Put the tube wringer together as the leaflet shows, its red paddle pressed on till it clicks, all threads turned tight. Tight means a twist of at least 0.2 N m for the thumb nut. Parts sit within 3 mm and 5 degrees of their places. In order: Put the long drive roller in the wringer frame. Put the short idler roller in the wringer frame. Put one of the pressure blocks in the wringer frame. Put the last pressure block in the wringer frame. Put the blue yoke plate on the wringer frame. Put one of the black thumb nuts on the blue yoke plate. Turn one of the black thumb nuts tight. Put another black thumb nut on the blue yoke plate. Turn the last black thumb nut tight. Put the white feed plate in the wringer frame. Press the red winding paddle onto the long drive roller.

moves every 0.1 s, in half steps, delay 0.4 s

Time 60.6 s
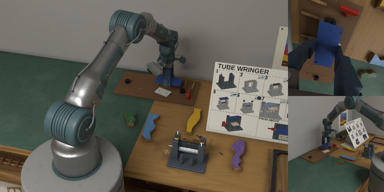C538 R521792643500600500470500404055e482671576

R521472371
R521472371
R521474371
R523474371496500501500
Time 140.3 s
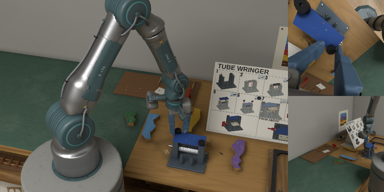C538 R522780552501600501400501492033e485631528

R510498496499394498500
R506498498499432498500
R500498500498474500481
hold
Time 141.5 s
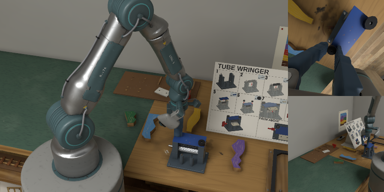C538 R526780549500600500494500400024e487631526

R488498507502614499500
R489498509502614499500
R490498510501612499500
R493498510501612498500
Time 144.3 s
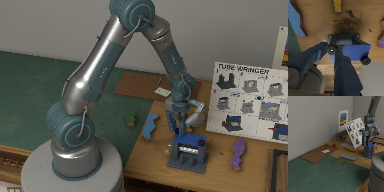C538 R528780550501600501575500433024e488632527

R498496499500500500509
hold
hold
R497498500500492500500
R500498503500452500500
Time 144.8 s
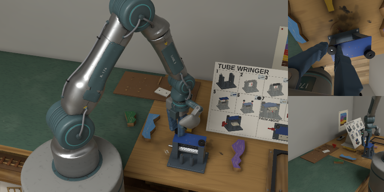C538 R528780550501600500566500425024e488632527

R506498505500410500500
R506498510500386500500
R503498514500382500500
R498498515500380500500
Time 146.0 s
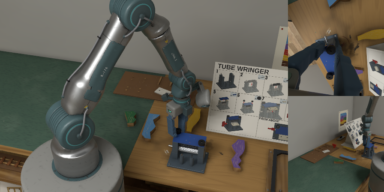C538 R528780555500600500571500571033e488633529

R482498494500384500500
R486496491500384500500
R488498489500384500500
R489498488500386500500
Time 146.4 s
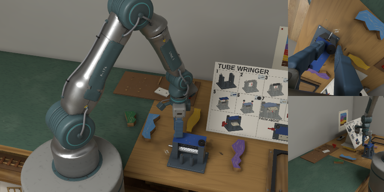C538 R526780556500600500503500600033e486632530

R492498486500388500500
R495498485500388500500
R497498484498388500500
R500498486498388500500
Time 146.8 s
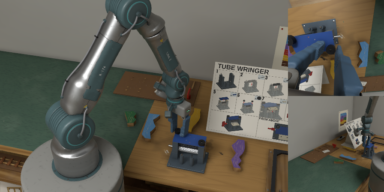C538 R523780554501600500420500560033e485631529

R503498486500388500500
R507498488500388500500
R510496490500388500500
R510496493497388500500
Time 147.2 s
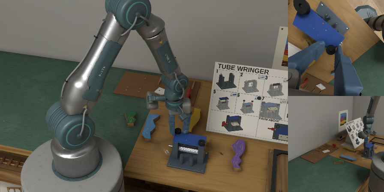C538 R522780551501600501402501482033e485631528

R508498495497394499500
R506498498500432500500
R500498500500474500481
hold
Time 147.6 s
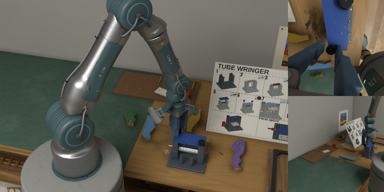C538 R524780549500600501446501416033e486631526

hold
hold
hold
hold
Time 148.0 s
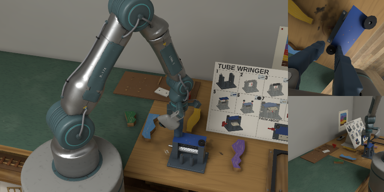C538 R526780548500600500494500400033e487631526

R498496498502508500500
R494496500502548500500
R488496501502590498500
R487496505502612498500
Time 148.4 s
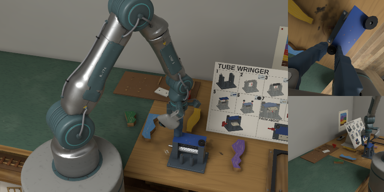C538 R526781549500600500494500400024e487632526

R488496507502616499500
R489496509503616501500
R492496509503614500500
R494496510503614499500
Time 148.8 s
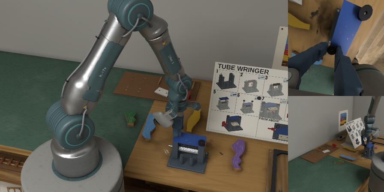C538 R525781549500600500463500407024e486631527

R496496511503616499500
R498496512502616498500
R501496510502616498500
R503496510501616498500
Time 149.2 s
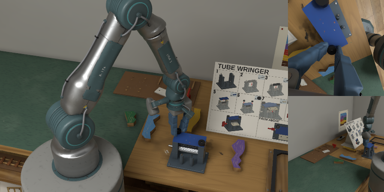C538 R523781551500600500406500466024e485631528

R505496509501618497500
R508496506500620497500
R509496504500618497500
R510496502498618499500
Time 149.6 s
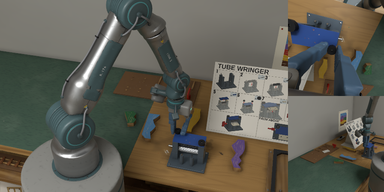C538 R523781553500600500412500547024e485632529

R510496500498620500500
R510496496498622498500
R509496494498622498500
R509496491499622498500
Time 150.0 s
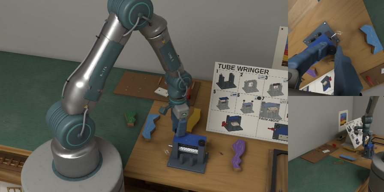C538 R525781555500600501479499598024e486632529

R507496490499616498500
R504496493498576499500
R498498495499532502500
hold
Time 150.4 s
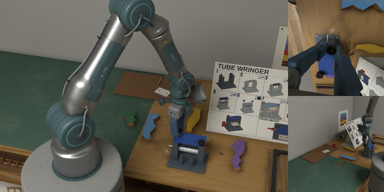C538 R528781554500600501561499579024e487633529

hold
R496498499498502499500
hold
R496498499500502500510
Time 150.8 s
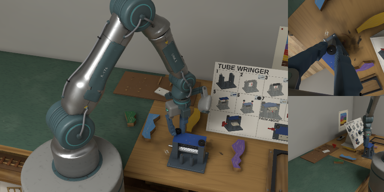C538 R529781553500600501593499537025e488633528

R496498499500502500509
hold
hold
R498498499
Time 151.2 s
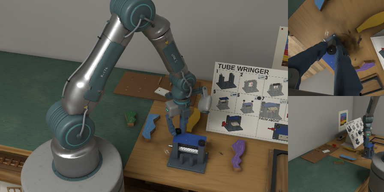C538 R529781553500600500593500536025e488633528

R500498500
R500490500
R500476500
R498462499
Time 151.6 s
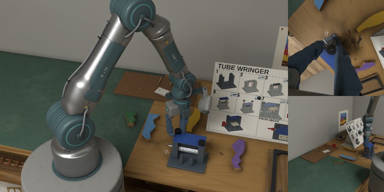C538 R529781553500600501594499535035e488633528

R498452499
R498452499
R498462499
R496478499
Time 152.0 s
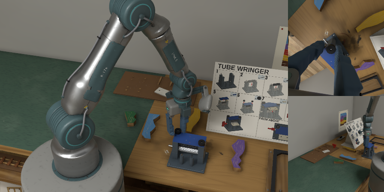C538 R529779553500600500594500535034e487632528

hold
hold
hold
R496502516500496500513
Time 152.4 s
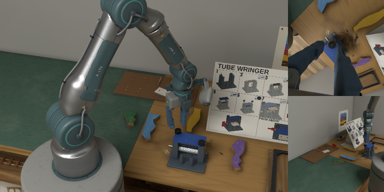C538 R529770553500600501594499535034e482628524

R495508536501494498500
R491516567501490498500
R488522594501484498500
R486528614501480498500
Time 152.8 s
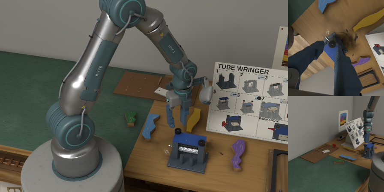C538 R529769553500600501594500535034e481627524

R485530621502480496500
R484532624504480497500
R484532624504480497500
R487532625504478498500
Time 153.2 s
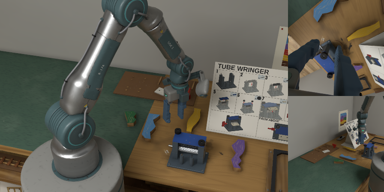C538 R528774569501600500590499544047e482631532

R486530626504478498500
R486530626504480498500
R487530625505480496500
R487532625505480497500
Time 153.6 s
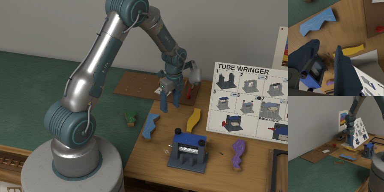C538 R525781595502600501582497556047e483640548

R485530623504480498500
R485530618504480498500
R489526609504480499500
R491522592504484499500
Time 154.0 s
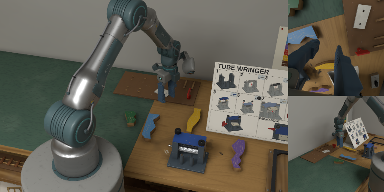C538 R523788622504600503573495568047e482653563

R492516572504488499500
R495510549504492499500
R497504531504494499500
R500500513
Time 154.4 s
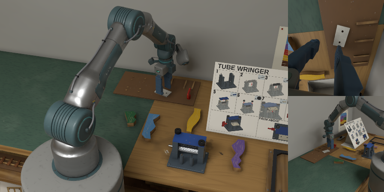C538 R520795646504600504562494578047e480669576

hold
hold
hold
hold
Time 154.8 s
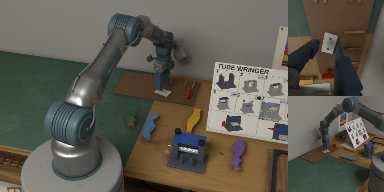C538 R519797656504600506558493581047e479679581

hold
R502496496
hold
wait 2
R497514497
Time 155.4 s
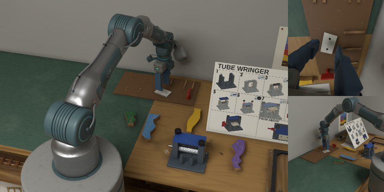C538 R519797656504600507558492581047e479679581

R499530496
R500538497
R500532497
R495522494500494500500
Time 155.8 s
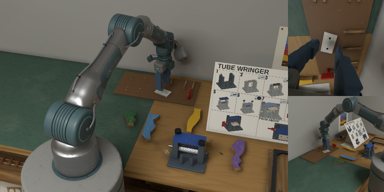C538 R520797656504600507558492581047e480679581

R493508488500486500500
R491502482500480500500
R489498478500476500500
R487498477500474500500
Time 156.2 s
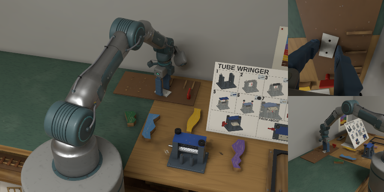C538 R520805655504600506558492581047e480684583

R486496478500474500500
R487498475500474500500
R487496477500476500500
R488498477501484502500
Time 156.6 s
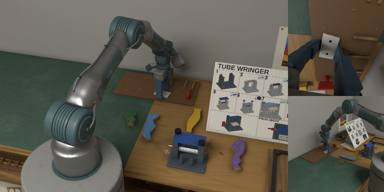C538 R518806652503600507544493589047e480682582

R491498476
R494498477500502500500
R495498479500506500500
hold
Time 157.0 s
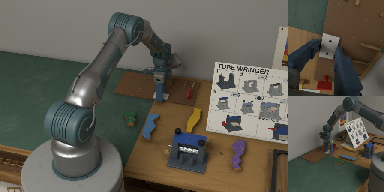C538 R515806647502600507528492596047e480677580

R498494494
R500488500
R500478500500500500532
R497470499500492500500
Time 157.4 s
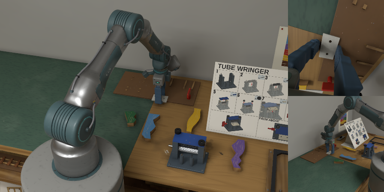C538 R514806643502600508529492595047e480674579

R492470495500480500500
R486478490500458500500
R481486487498436501500
R476492485498420500500
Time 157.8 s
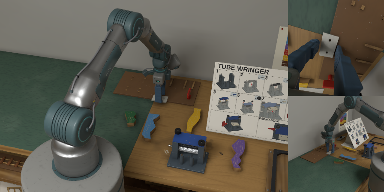C538 R514803643502600508529492595054e480672578

R473492482500412500500
R472492481500408500500
R474492479500408502500
R476492480499412502500
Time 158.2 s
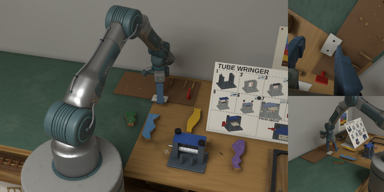C538 R511800642500600507493493600079e478668577

R478492483499420502500
R481492485500432500500
R484494487500446500500
R488496489500462500500
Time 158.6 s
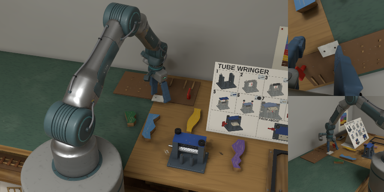C538 R505799638495600506434493574079e477666576

R492496493498476501500
hold
R497498499501496502500
R499498498
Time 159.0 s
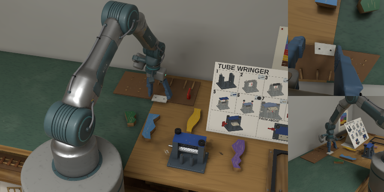C538 R502798635494600503407493537079e476663575

hold
R499498498
R497510497
R497524497
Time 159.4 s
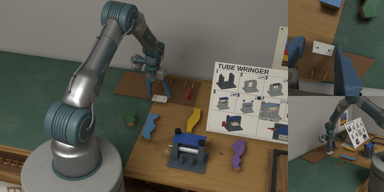C538 R501798635493600502405492529079e475663575

R499536498
R499538498
R500532496
R501522497
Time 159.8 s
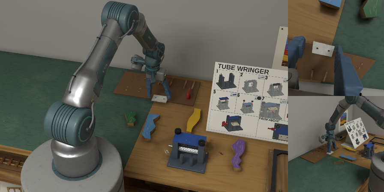C538 R501799635493600502405492529079e475664575

R504510499
R501502497
hold
hold
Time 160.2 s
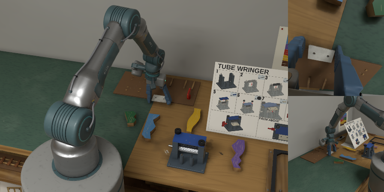C538 R501807635493600502405492529079e477669578

R499496498502500499481
hold
hold
hold
hold
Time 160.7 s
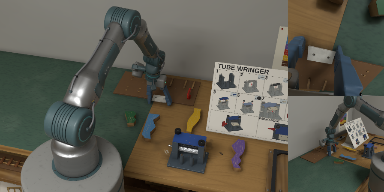C538 R501808635493600502405492529079e477670578

hold
hold
hold
hold
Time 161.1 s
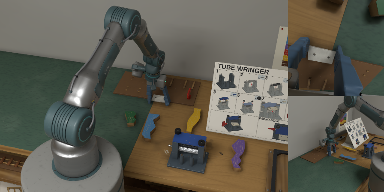C538 R501808635493600503405493529071e477670578

R499482498
R500462496
R502434482
R505416462
R510408436
R514410413498500501500
R516414400
